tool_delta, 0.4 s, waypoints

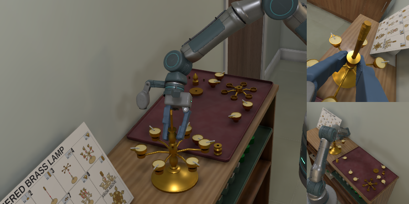R -12 942 1353, -19 71 -68, -97 -1 26, 28. Base. Camera 1961, -3 51 86, 100 6 0

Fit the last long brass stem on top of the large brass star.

R489500510500500500472 B500500500
